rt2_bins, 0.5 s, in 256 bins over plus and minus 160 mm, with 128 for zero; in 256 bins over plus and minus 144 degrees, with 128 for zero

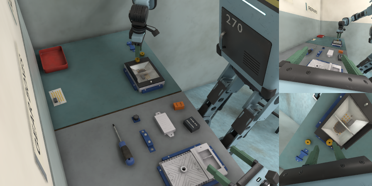R 353 -359 87, 0 0 -100, 59 80 0, 44. L 395 334 183, 26 -96 -7, -96 -25 -16, 110. Base. Camera 801 574 873, -31 -62 -72, -91 42 2

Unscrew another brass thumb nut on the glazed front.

0 135 136 133 128 128 79 154 128 128 128 128 128 128 0 128 128 128
